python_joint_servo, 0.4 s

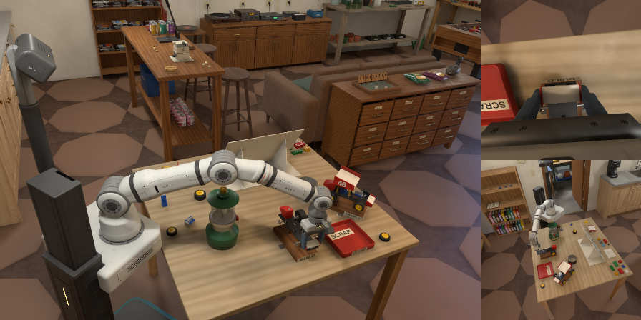R joints 57 64 50 0 66 66, 455 -615 100, 0 0 -100, -84 55 0, 65. Torso joints 533. Base. Camera -616 -899 1148, 73 43 -54, 53 -85 5
arm.servo_j([1.002, 1.126, 0.867, 0.006, 1.150, 1.147])
arm.gripper.move(0.065)
torso.move(0.533)
base.move(0.000, 0.000, 0.000)

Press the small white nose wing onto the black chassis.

arm.servo_j([1.003, 1.129, 0.864, 0.010, 1.149, 1.143])
arm.gripper.move(0.080)
